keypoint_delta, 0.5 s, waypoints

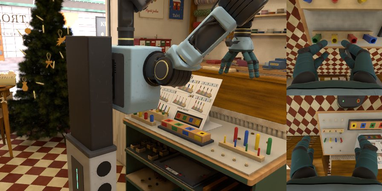R 367 126 954, 0 100 0, -61 0 79, 112, tips 19 -66 131, 19 66 131, -19 66 131, -19 -66 131. L -25 396 1383, -1 100 0, 61 0 -79, 32, tips 19 24 131, 19 -24 131, -19 -24 131, -19 24 131. Base. Camera 481, 0 23 97, 100 -1 0

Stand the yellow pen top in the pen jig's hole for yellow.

R500499500500501500500501500 L499524499503499497498499504t500500500i500500500m500500500r500500500 B500500500
